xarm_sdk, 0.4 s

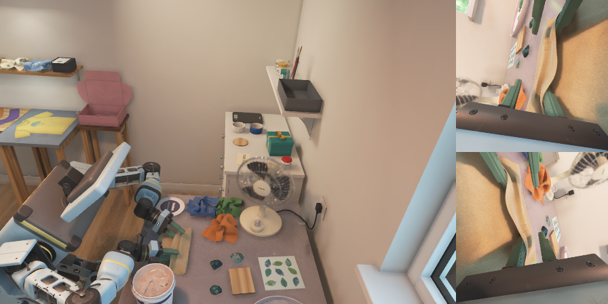R 594 -51 42, 85 35 -39, 41 0 91, 27. L 599 63 42, 85 -36 -38, -41 1 -91, 43. Base. Camera 786 -988 1129, 0 86 -52, 100 3 6
right.set_servo_cartesian([593.9, -50.8, 41.8, 113.0, -8.2, 109.1])
right.set_gripper_position(209)
left.set_servo_cartesian([599.2, 63.0, 42.0, -112.6, -8.0, -109.3])
left.set_gripper_position(329)
base.move(0.0, 0.0, 0.0)

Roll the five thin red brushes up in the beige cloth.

right.set_servo_cartesian([595.0, -51.2, 41.7, 113.1, -8.2, 109.0])
right.set_gripper_position(127)
left.set_servo_cartesian([599.5, 63.0, 41.5, -112.7, -8.1, -109.2])
base.move(-0.1, 0.0, 0.0)
